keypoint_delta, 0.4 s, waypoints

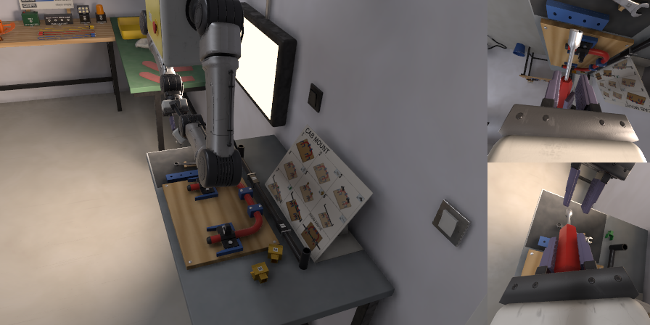R -179 772 1231, -26 66 70, 70 -37 61, 29. L -212 790 1321, 22 75 -63, 94 1 34, 28. Base. Camera 993, 3 58 81, 100 -6 0

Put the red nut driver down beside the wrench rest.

R500500500520489518480510482 L510531470500502503500502502 B500500500
